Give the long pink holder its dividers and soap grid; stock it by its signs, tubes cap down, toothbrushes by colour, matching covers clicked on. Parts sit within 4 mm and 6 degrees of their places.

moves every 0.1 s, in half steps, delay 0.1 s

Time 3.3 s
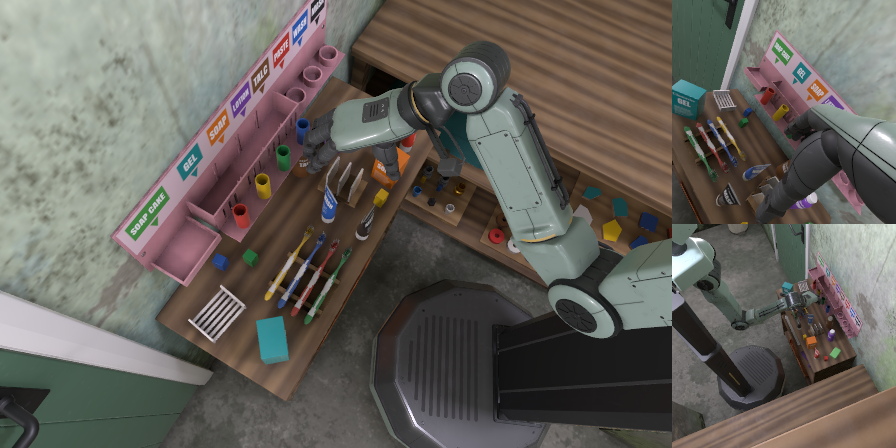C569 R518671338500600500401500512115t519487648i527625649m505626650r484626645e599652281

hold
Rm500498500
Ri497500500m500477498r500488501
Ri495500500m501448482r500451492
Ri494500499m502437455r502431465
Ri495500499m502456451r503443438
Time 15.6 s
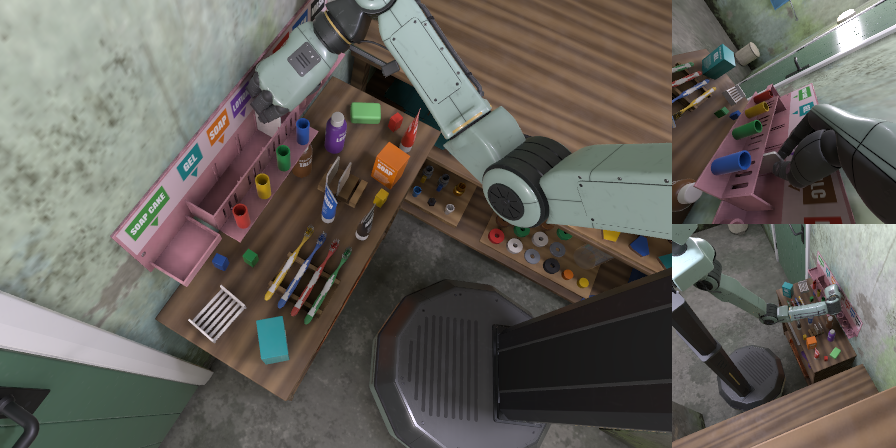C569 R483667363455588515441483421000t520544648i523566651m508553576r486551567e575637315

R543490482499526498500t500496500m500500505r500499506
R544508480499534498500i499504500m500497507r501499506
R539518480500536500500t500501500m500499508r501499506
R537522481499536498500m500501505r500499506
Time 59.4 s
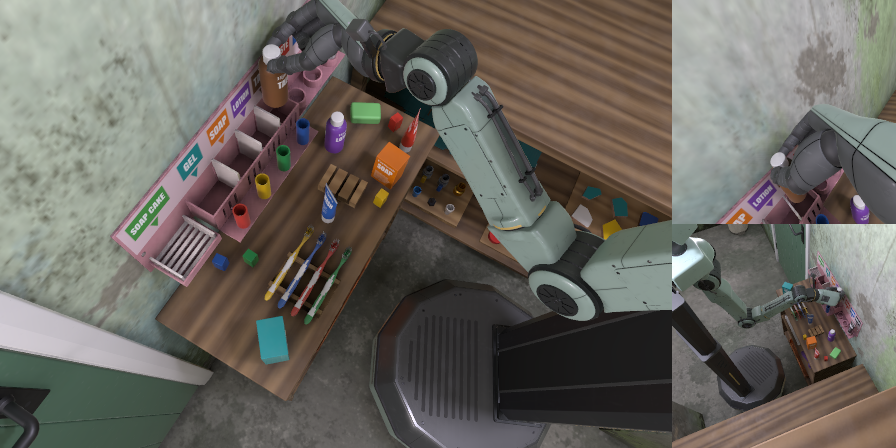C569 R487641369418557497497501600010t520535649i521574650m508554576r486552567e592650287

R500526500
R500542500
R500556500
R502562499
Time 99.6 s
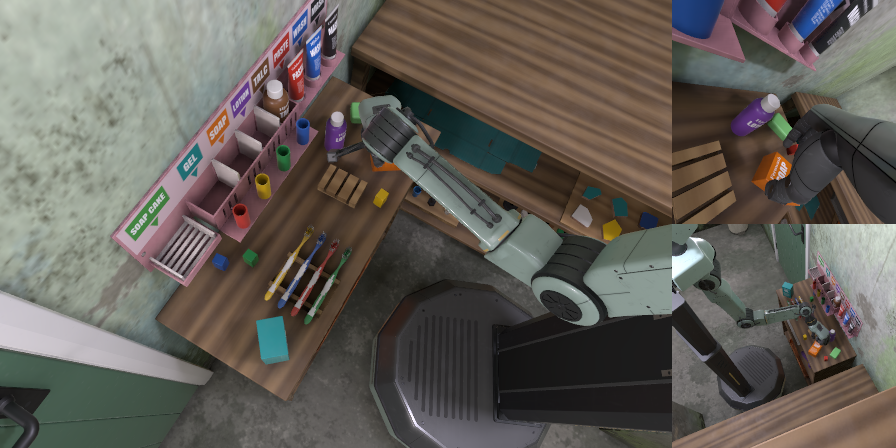C569 R535712375523597502492500600041t520514649i519597650m508552590r486549580e592651286

hold
hold
R504522500
R509546500502498499500
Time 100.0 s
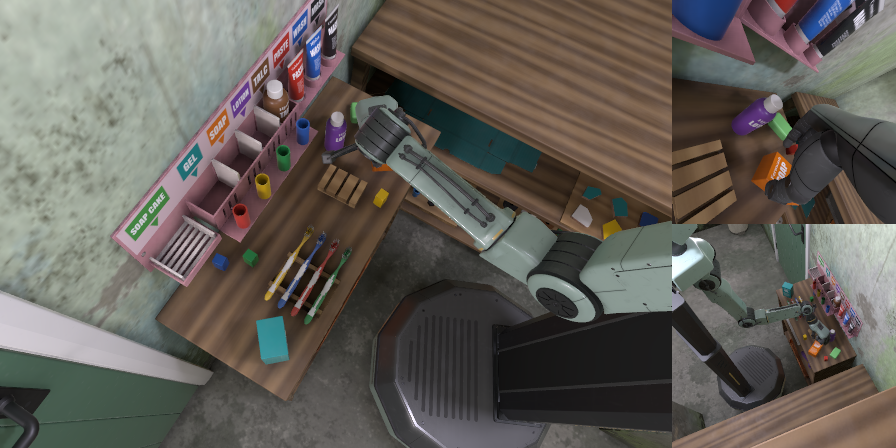C569 R535714375524597502492500600041t520514649i519597650m508552590r486549580e592650286

R509548500
R506538499502500499500t500502500i500498500
R504524498t500505500i500495500
R502512499i500495500
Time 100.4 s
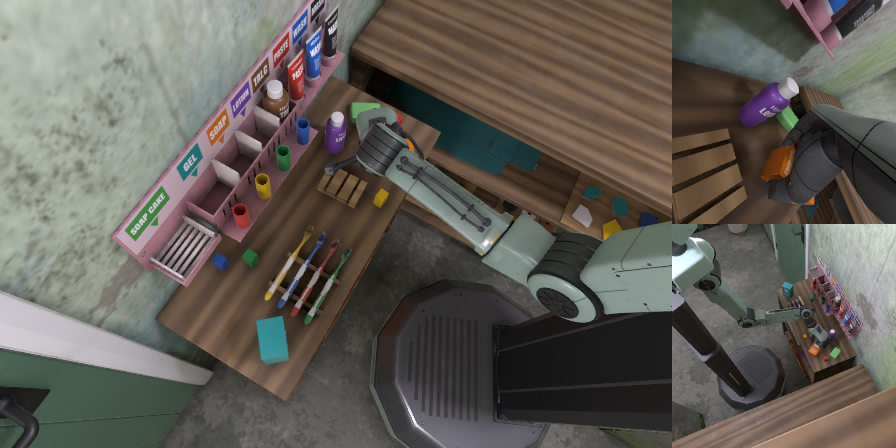C569 R537722375526597503491499600038t520516649i519595650m508552590r486549580e592650286

R502506499t500504500i500495500
Rt500504500i500494500
R500502500t500504500i500499500
R500502500t500503499i500496499
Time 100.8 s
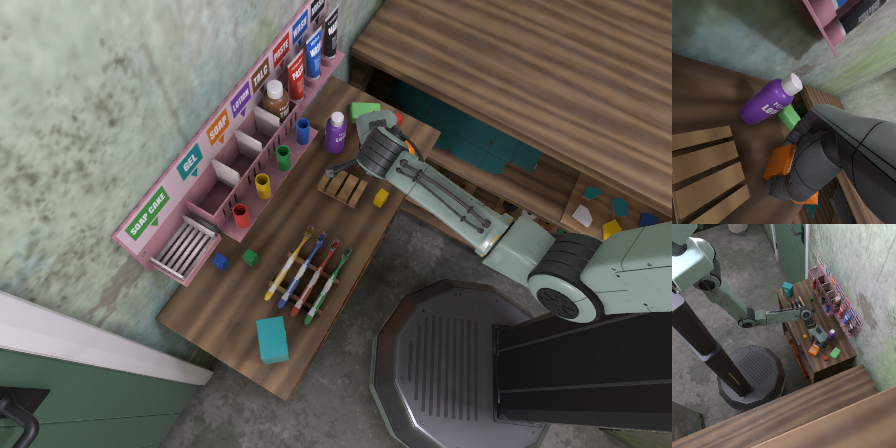C569 R537723375525597503491499600033t519520649i519591650m508552590r486549580e592650286

Rt501509498i501489498m500500497r500500497
Rt501515498i502482497m500499496r500500496
R500496500t502517498i503482497m500500496
R500470500t502519497i503482497m500500496r500500497
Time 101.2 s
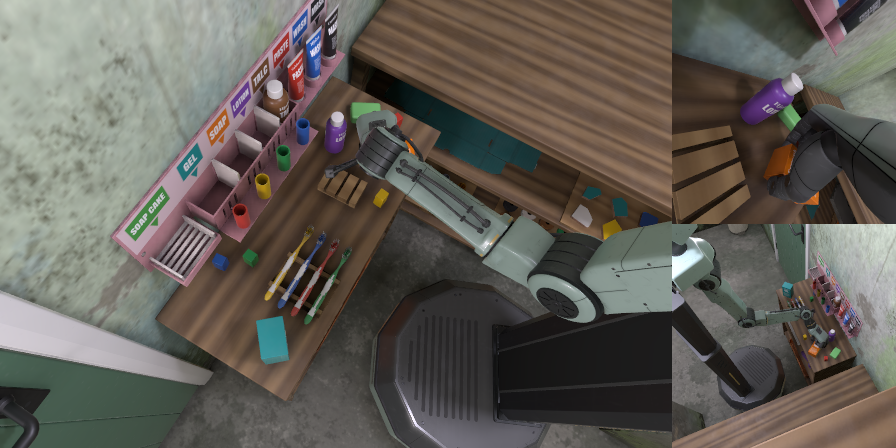C569 R537723375525597503491499600031t519521648i519589650m508552586r486549577e592650286

R499442498m500500496r500500497
R492424493502502508500m500500496r500500497
R482418484504506518500m500500496r500501497
R474422477505508526500m500500496r500501497
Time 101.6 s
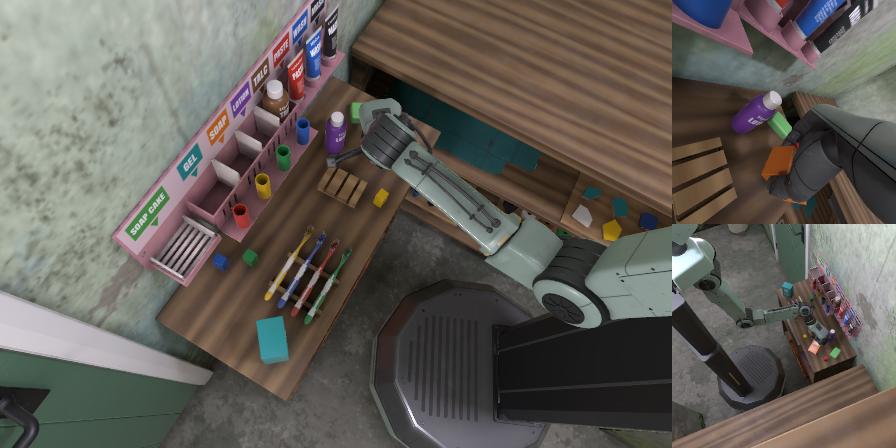C569 R535710374521598504492497600031t520521649i520589650m508552581r486549573e594651285

R467430471505510531500
R465436468506510532500m500501497r500501497
R466436469507510534500
R468438469507510534500
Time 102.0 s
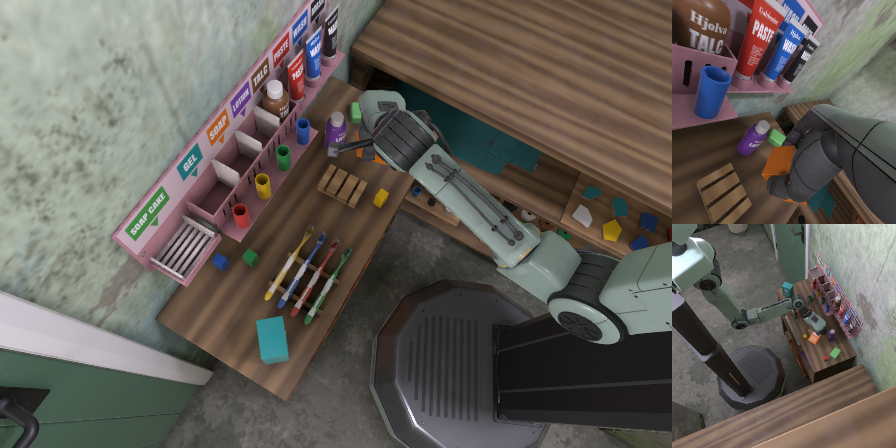C569 R526693367494599509502491600031t520521649i520589650m508553576r486550569e600652278

R466436469506510532500m500501499r500501498
R465438468506510532500
R466438469507510534500
R466440469507510534500
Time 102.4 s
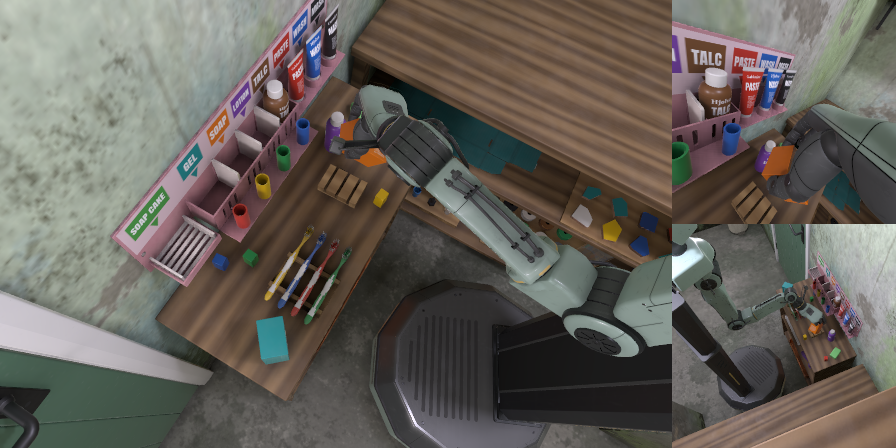C569 R517679360469594516513487598032t520521649i520589650m508554576r486551567e604653274

R465438468507510534500
R465440468507510534500
R464440470507510534500
R463440468507510534500
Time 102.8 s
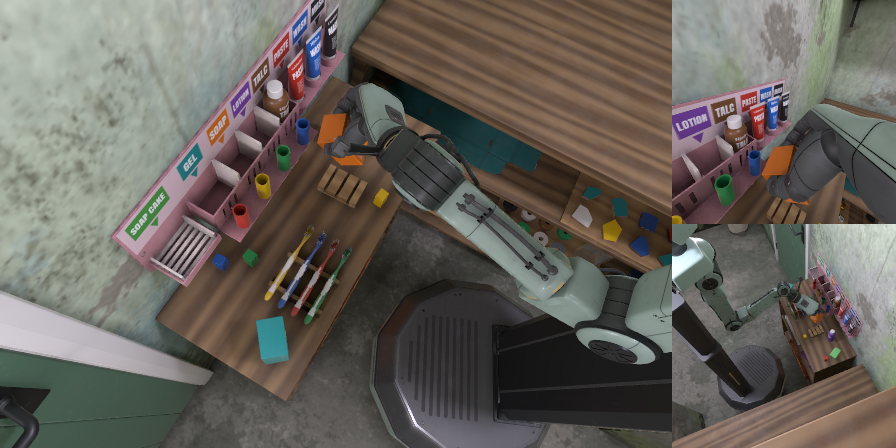C569 R510667354450583524523487596032t520521649i520589650m508554576r486551567e607653272

R463442468506510532500
R462444469507510534500
R460446470507510534500
R456452472507508534500
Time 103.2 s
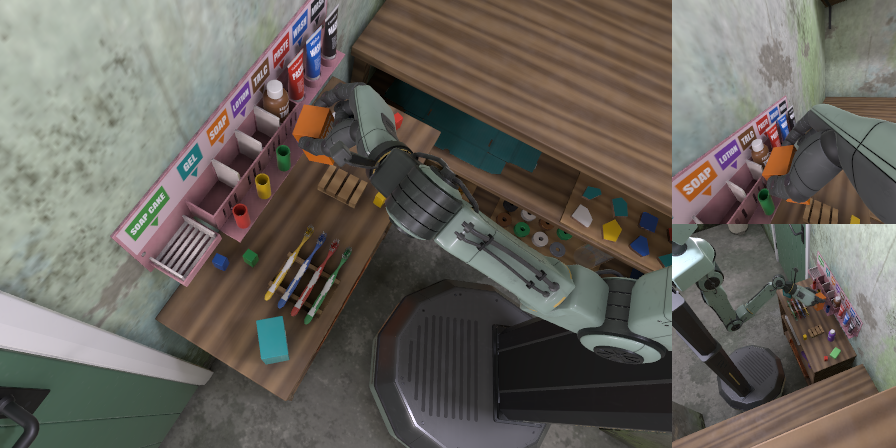C569 R501653348433566533535489593032t520521648i520589650m508554576r486551567e607653272

R451462474507508534500
R446474479507510534500
R441482481507510534500
R433494485507510534500
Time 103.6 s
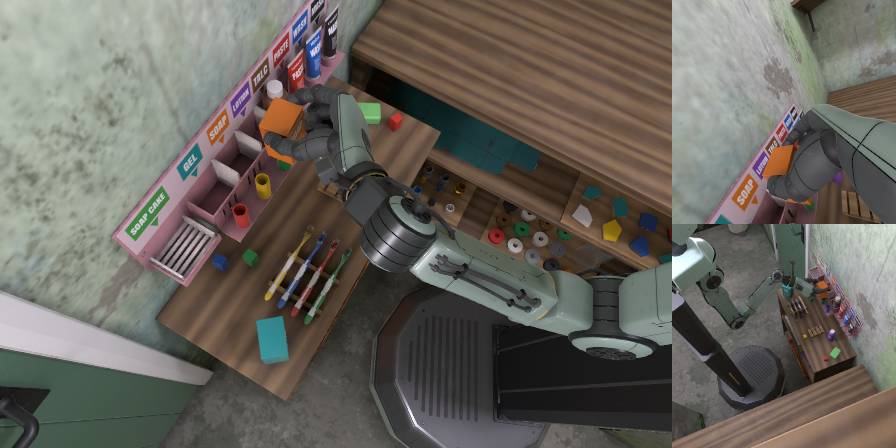C569 R487644342420542543545495589032t519521648i520589650m508554576r486551567e601652273

R429504489508510532500
R439510497506506523500
R455514503502502514500
R477512506
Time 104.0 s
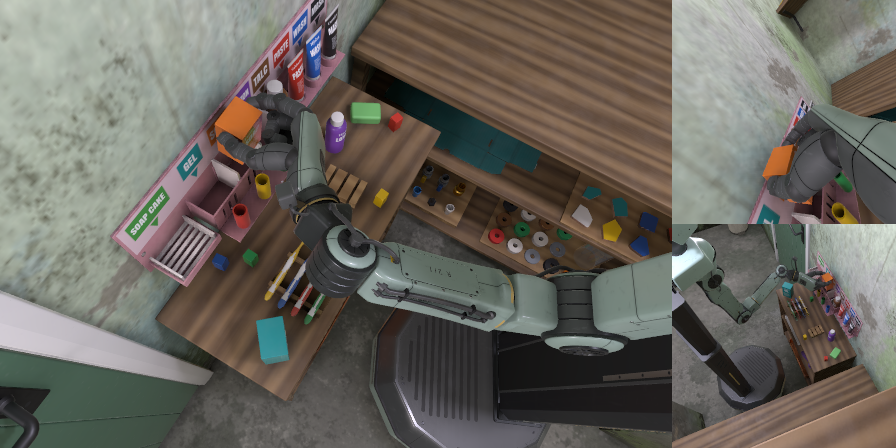C569 R473645341416525549550499587032t519521648i520589650m508554576r486551567e590651274

R490506507499500503500
R497502503t503518497
hold
hold
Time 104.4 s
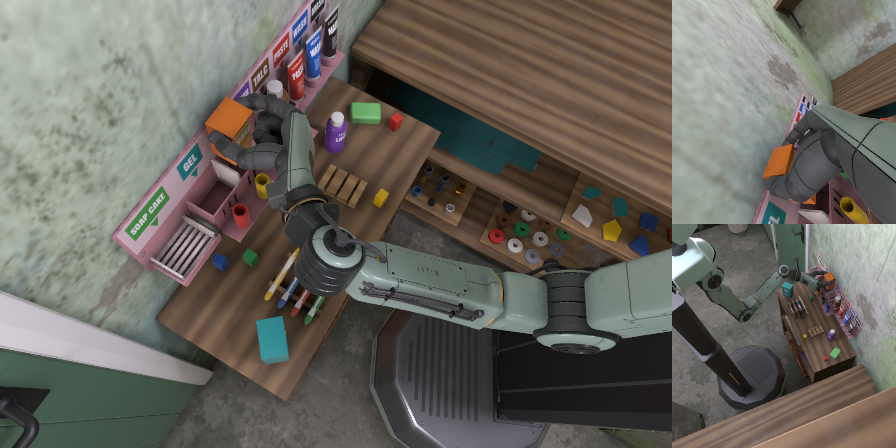C569 R472646342416524549550500586032t519521648i520589650m508554576r486551567e589651275

R498504501494502492500
R497508503489504485500
R497514503
R499524503
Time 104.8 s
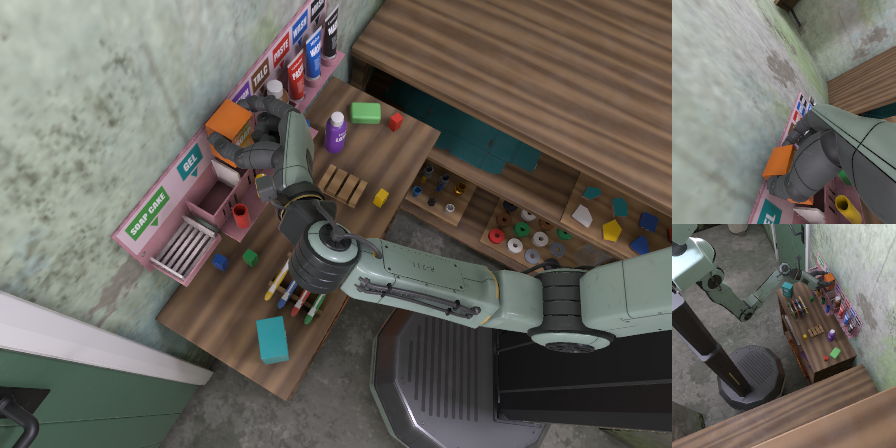C569 R471648343419532549552501586032t520521649i520589650m508554576r486551567e587651275

R500540500499500498500
R502554499
R500562500
R500560500
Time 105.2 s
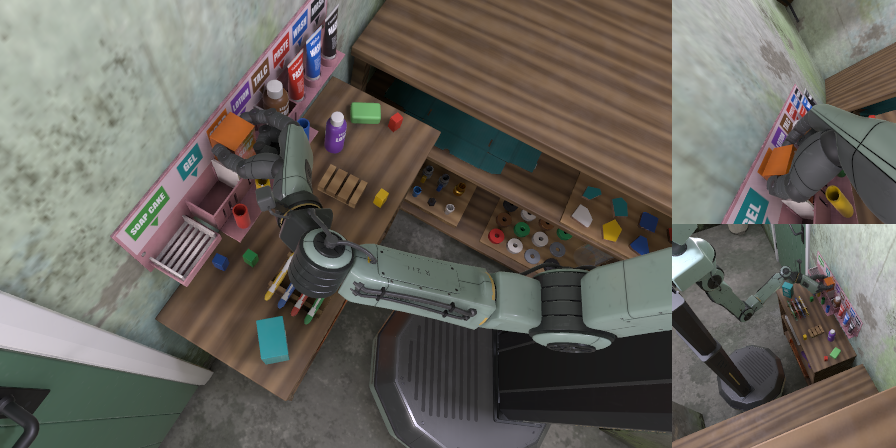C569 R471660343419533549552501586032t520521649i520589650m508554576r486551567e588651275

R500544500
R502530499
R502514499
hold
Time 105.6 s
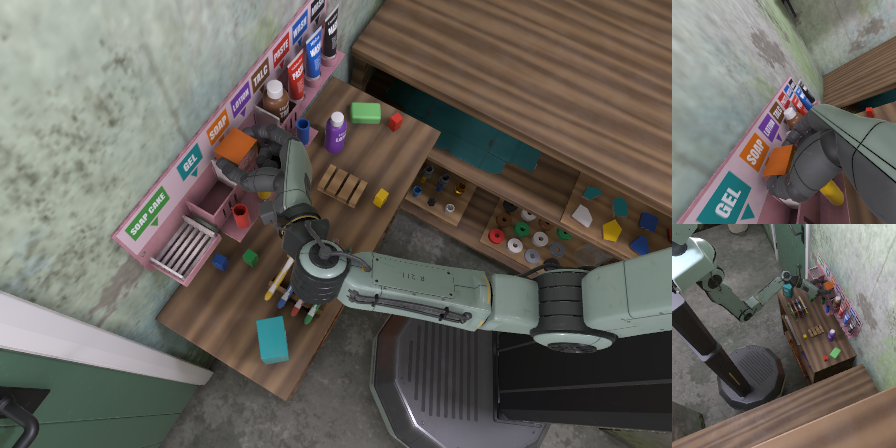C569 R471667343419533549552501586032t520521649i520589650m508554576r486551567e588651275

hold
Rt501509499i500491499
Rt499500500i499500500
Rt500499500i500501500
hold
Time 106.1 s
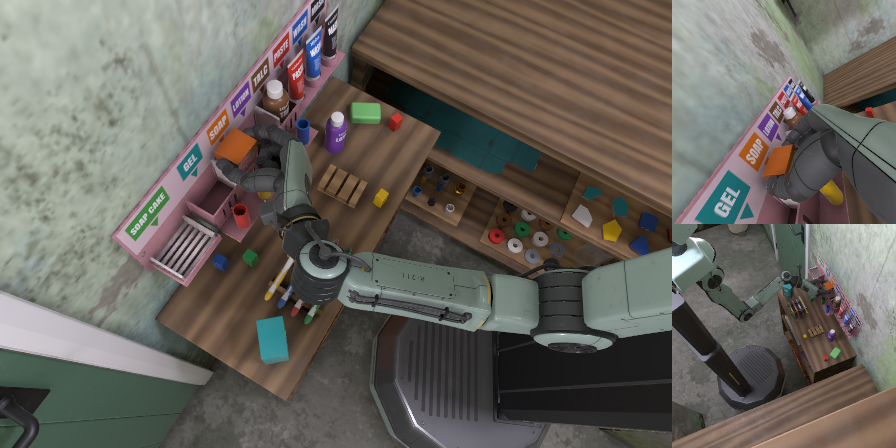C569 R471667343419533549552501586033t520520649i520590650m508554576r486551567e588651275

Rt501500500i501500500
Rt500499500i500501500
Rt500495500i500505500m500500501r500500501
Rt499494500i499508500m500499506r500498506
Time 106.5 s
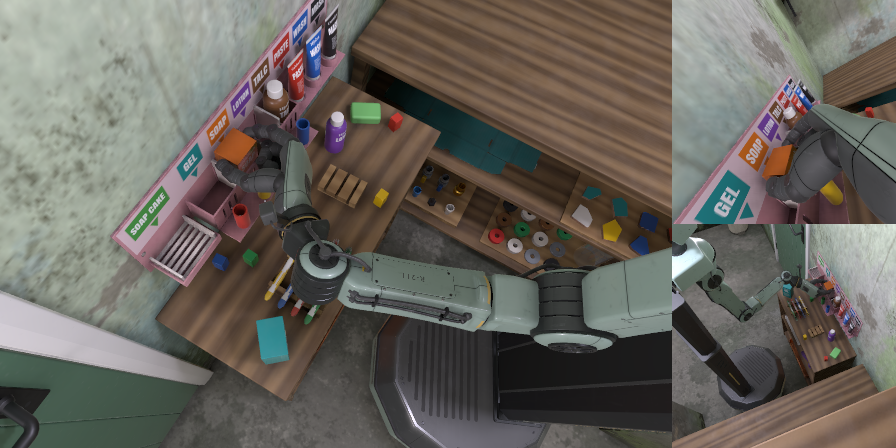C569 R471667343419533549552501586035t520518649i520591650m508554576r486551567e588651275

Ri499507500m500499507r500497508
Rt500499500i500502500m500500507r500497508
R505490496t500501500i500499500m500500507r500499506
R517470490m500499506r500500504
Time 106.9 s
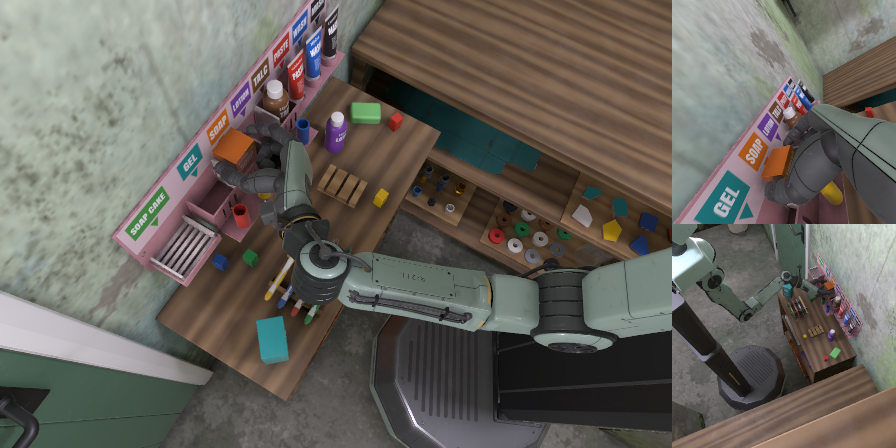C569 R472667343419533549552501586043t520513649i520599650m508553584r486548576e588651275

R541462488499502498500t500501500m500499504
R566466494497504497500
R582482510495506494500t500504500i500497500m500500501r500500501
R585506531493510490500t500507500i500494500
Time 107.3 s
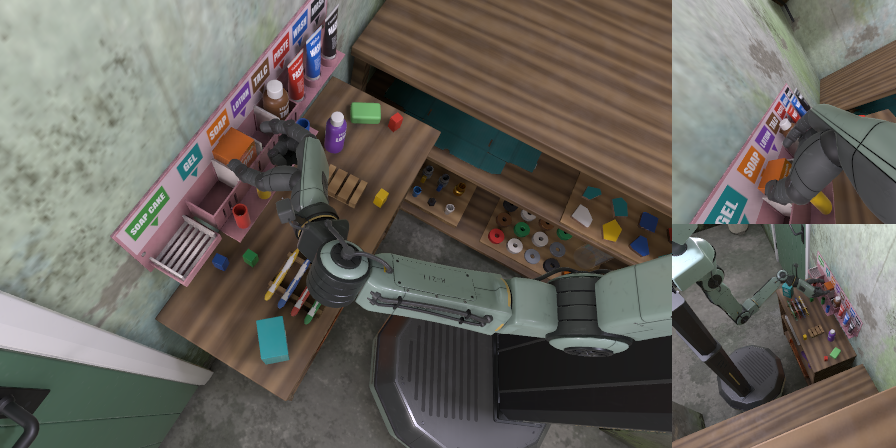C569 R482660341421536549553502585041t520514649i520597650m508552589r486548579e599652273

R581528546492512488500t500510500i500491500
R574540554491512486500t500509500i500495500
R569544558490512487500t500503500i500494500
R567546559490512487500t500503500i500495500
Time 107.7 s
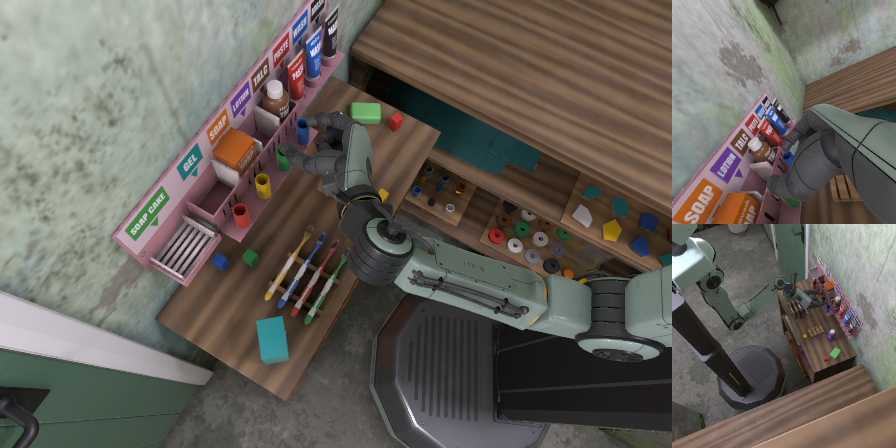C569 R500667352429546553560502580027t519525649i520589650m508552589r486548580e607653272

R563548559491512486500t500501499i500496499
R559552561491512486500t501508498i501491498m500500498r500501498
R550556565491512486500t500501500i500499500m499500500r500501500
R538562568491512486500t500502500i500497500r500500499
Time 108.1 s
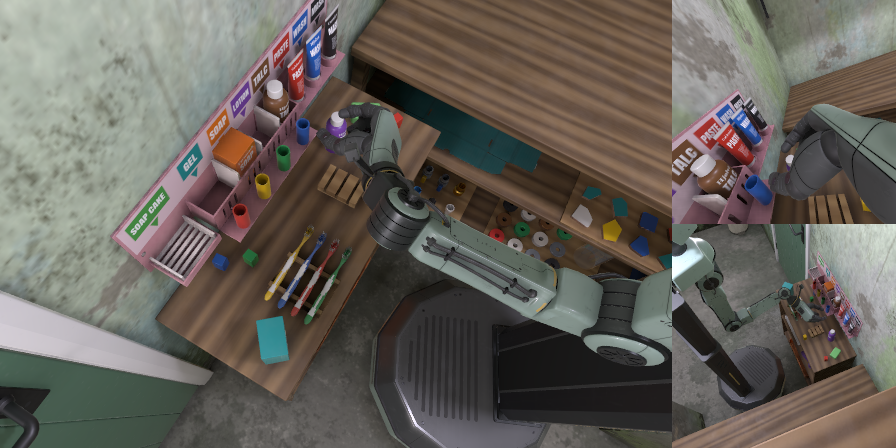C569 R513677364437555554566502575020t520528648i520583649m508552589r486548579e608653272

R524558562493510490500t499497501i499504501m500500501r500500501
R507548549495506494500
R498536534496504495500r500500501
R495518518498504496500
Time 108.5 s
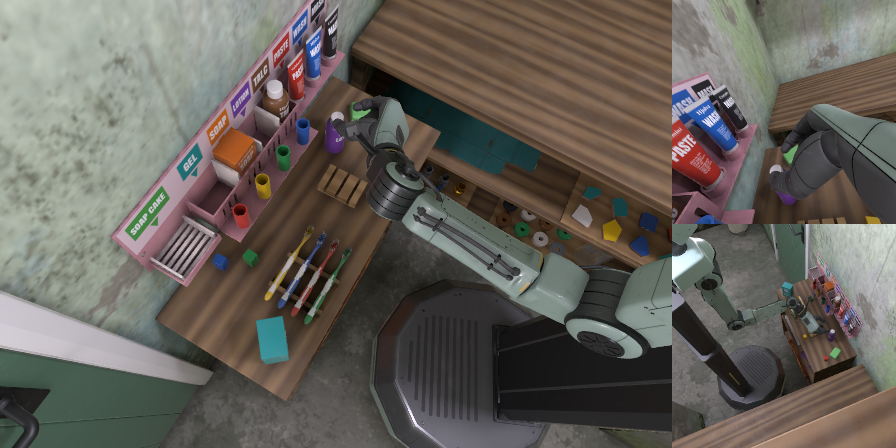C569 R519690377445563555571501571022t520528648i520584650m508552589r486549579e603653275

R499508507
hold
hold
hold
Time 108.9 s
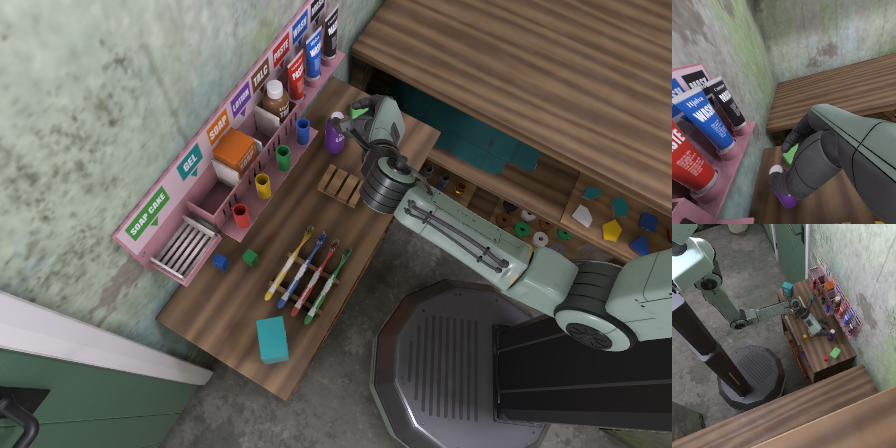C569 R519693380447564555572500570023t519527649i520585650m508552589r486549580e600652277

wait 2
R492520506
R484542514497500499500
R485544516
R488534512t500502500i500498500
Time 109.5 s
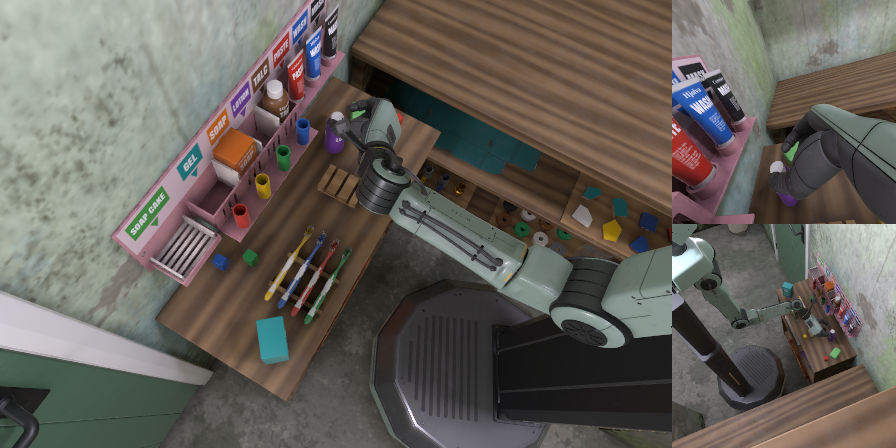C569 R517698381447565555572500570023t519527649i520585650m508552589r486549580e598652279

R494522505t500505500i500494500
R496510502t500505500i501494500
R498504501t500505500i501494500
R498504501t500504500i501494500
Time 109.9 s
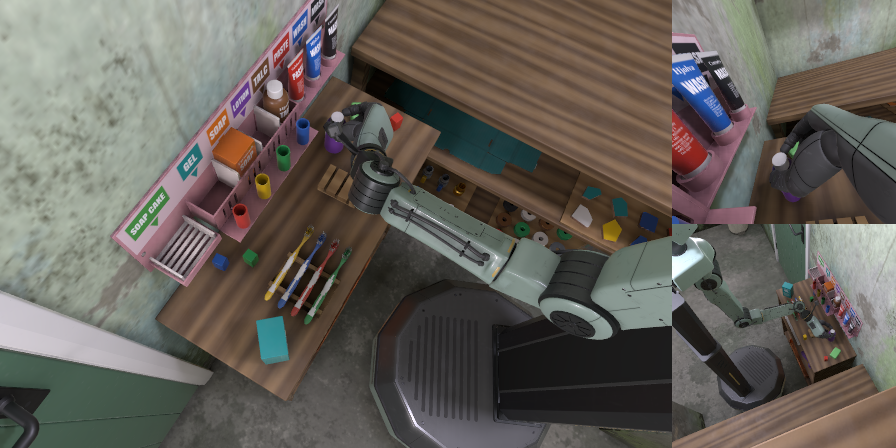C569 R515703383447565554572500570015t520532649i520580650m508552589r486549580e595652281

Rt500504500i500494500
Rt500501500i500499500
Rt500507498i501492497m500500499r500500499
Rt501516495i502483494m500500496r500500496
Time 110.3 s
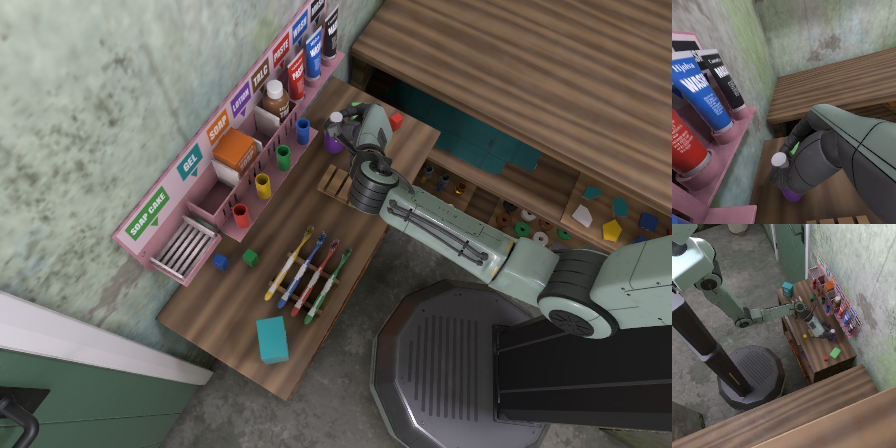C569 R515703383447565554572500570011t520534649i521577651m508552589r486549580e595651281

R500494500t502522493i504477492
R500468500i504479493m500500496r500500496
R502438499t503522493m500500496r500500497
R501416488m500500496r500500497
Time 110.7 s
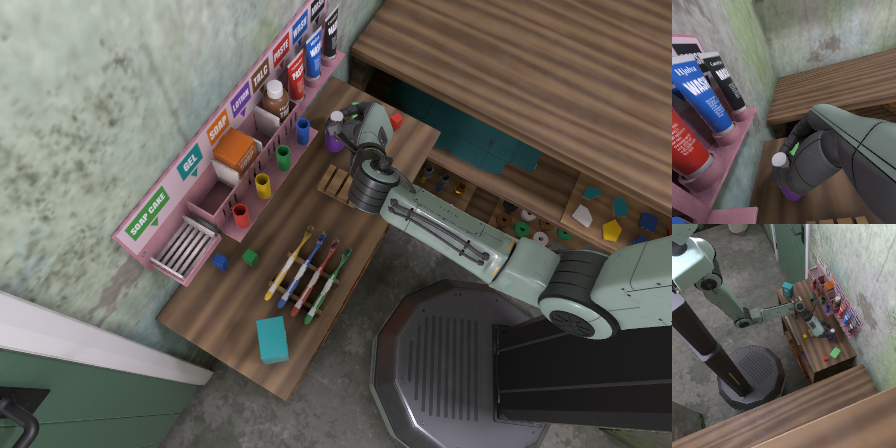C569 R515701383447565554572500570009t519535648i522575650m508552585r486549575e595652280

R500406476i503478492m500500496r500501497
R500402462500498500500
R500402453i502478492m500500496r500501497
R500402452503498501500
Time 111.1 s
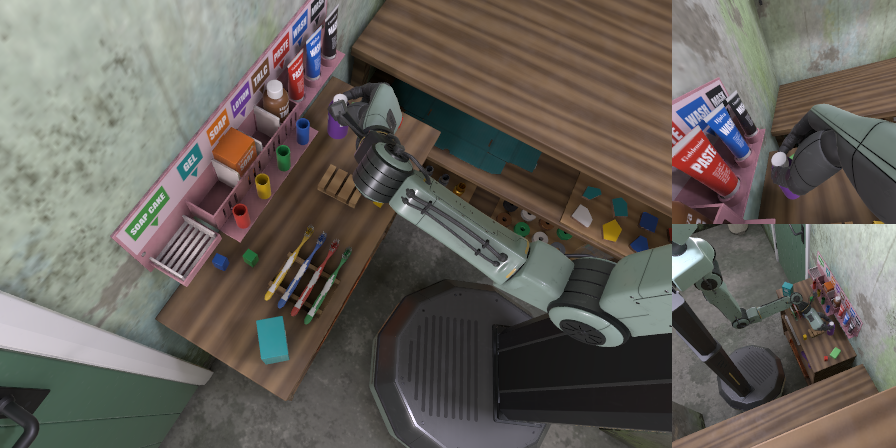C569 R516678377447565554571501570009t519536648i522575650m508552580r486550571e599652277

R500402452m500501497r500501497
R495402452500498500500
R486404451
R467410453500496500500
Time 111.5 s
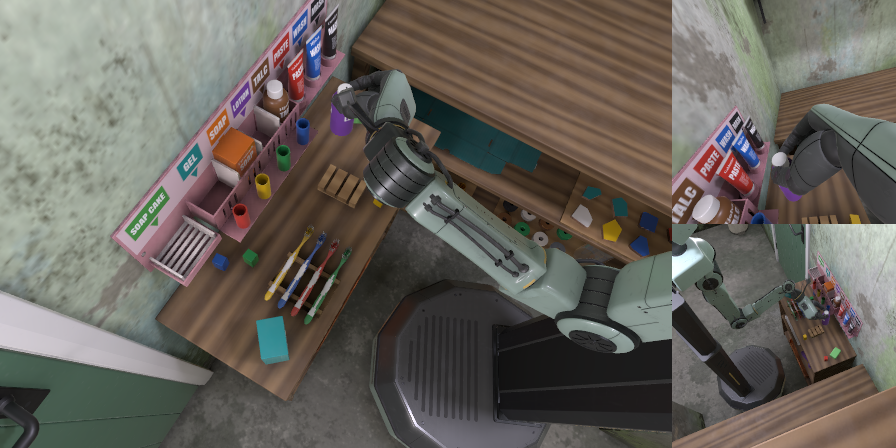C569 R515659367446565554571500571009t519536648i521575650m508553576r486551568e599652276

R448418458
R425438466
R404460474501496502500
R394476481
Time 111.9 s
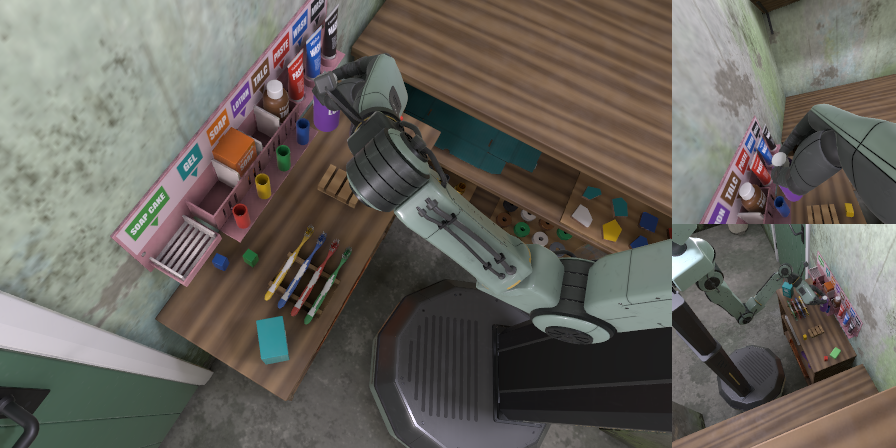C569 R505642358445565553569500572009t519536648i521575650m508553576r486551568e587650279

R397484486500496500500
R419496496
R446506503
R471508505
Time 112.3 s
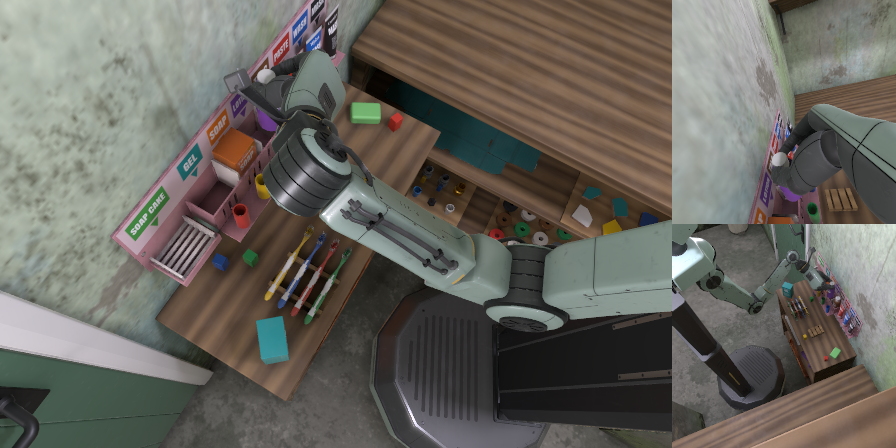C569 R482639355444565552568500574009t519536648i521575650m508553576r486551568e568644282

R489506505
R497502503
hold
hold
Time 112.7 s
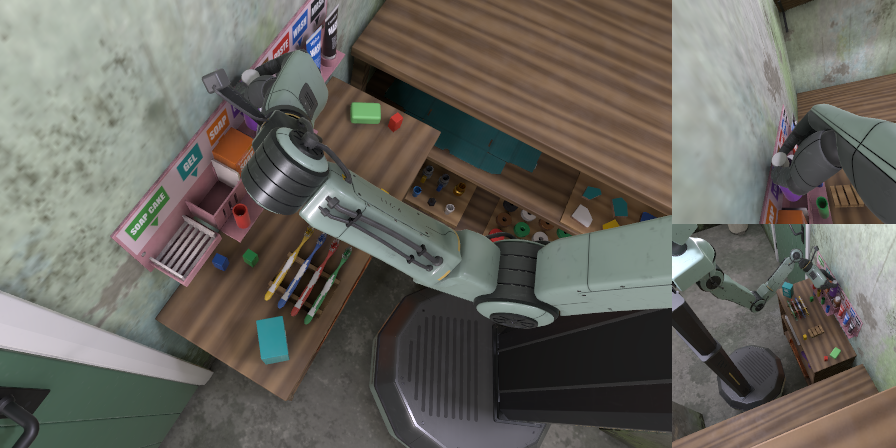C569 R479640356444565551567500574009t519536648i521575650m508553576r486551568e567644282

R501506502499500503500
R499512503497500503500
R501518502
R500526500
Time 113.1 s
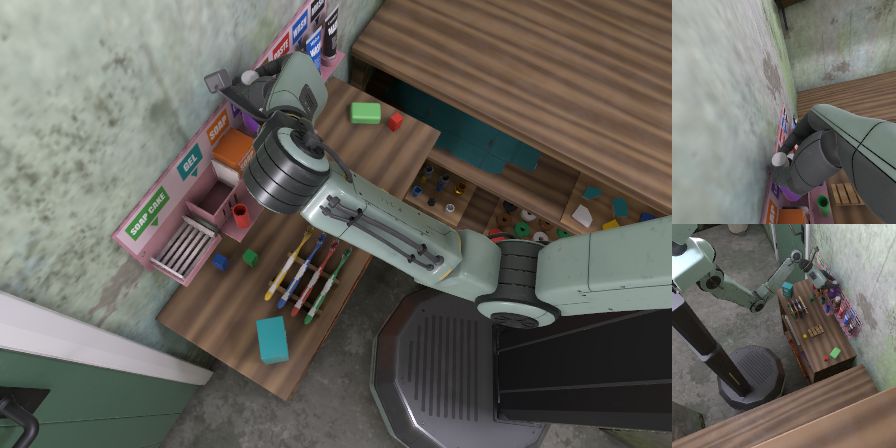C569 R479641356443564551567502574009t519536648i521575650m508553576r486551568e568644282

R500542500
R500556500
R502562499
R502558499
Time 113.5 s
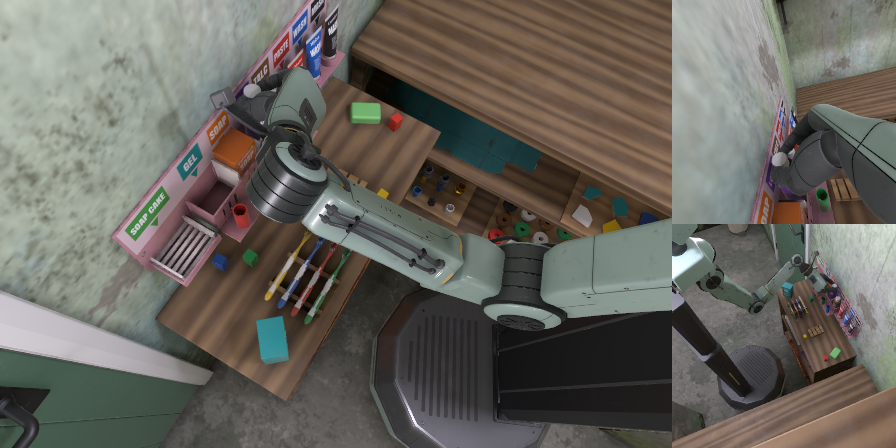C569 R478652356443564551567502574009t519536648i521575650m508553576r486551568e572646281

R502546499
R500528500
R500512500
hold
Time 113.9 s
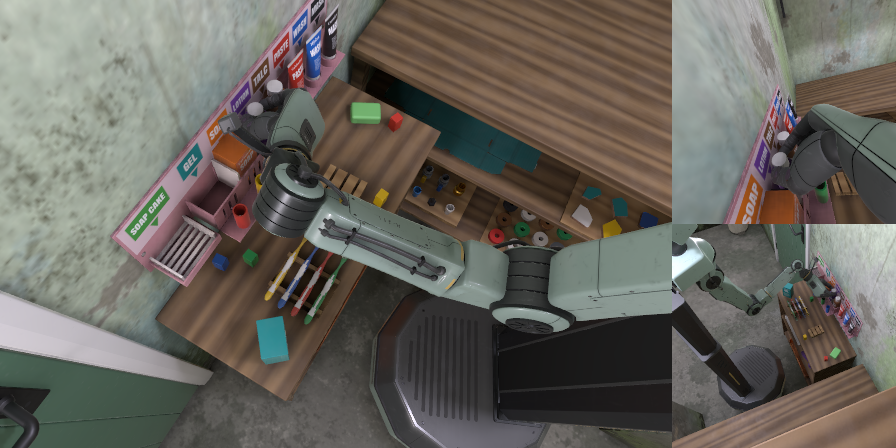C569 R479661356443564551567502574009t519536648i521575650m508553576r486551568e574646281

hold
Rt503516496i503484495r500501499
R500500500t501506499i501494499r500501500
Rt500499500i500501500r500499500
Rr500499501
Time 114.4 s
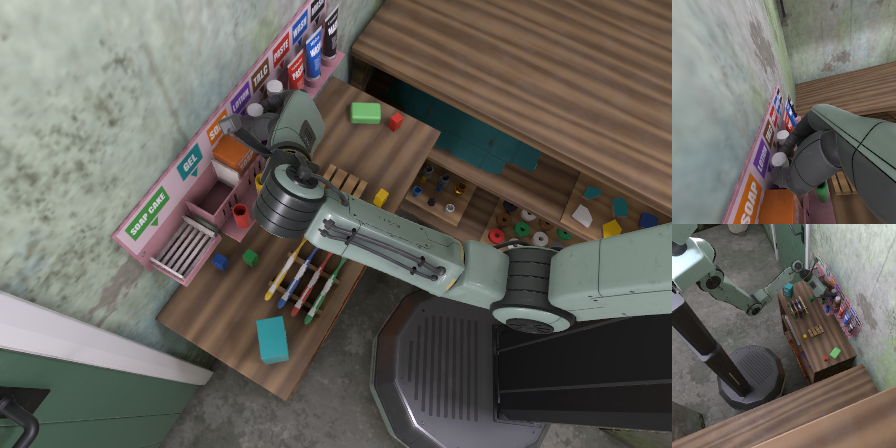C569 R479661356443564551567502574011t519535648i521576650m508553576r486552568e574646281

hold
Rt500499500i500500499
Rt500497500i499502500
Rt500495500i499506500m500500502r500499503
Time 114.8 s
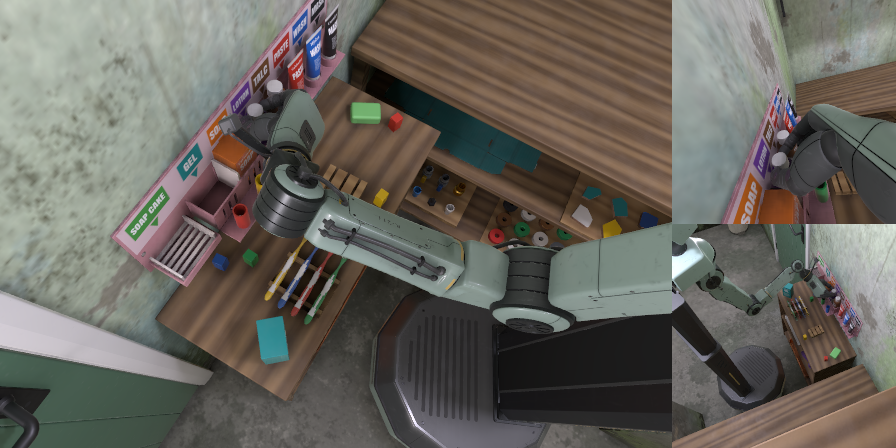C569 R479661356443564551567502574013t519533648i521577650m508553576r486551568e574646281

Ri499506500m500499507r500499506
Rt500499500m500500507r500498507
R502498499i500501500m500499505r500499507
R506484495m500500503r500499505
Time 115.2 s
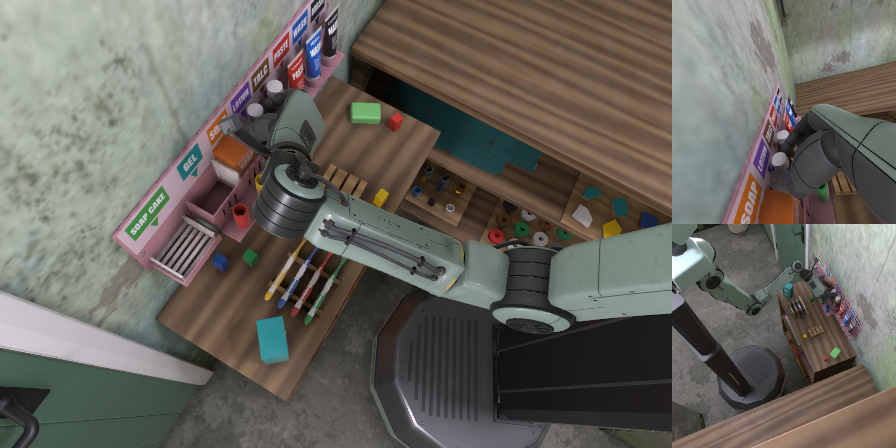C569 R479661356443564551567502574020t519529648i520584650m508553583r486548576e574647281

R510468489t501497500i500502500m500500503r500500503
R509456476499496498500t500494500i499505500
R504454465498492496500t500491500i499508500m500500503r500500501
R494470450497488493500t500490500i500510500
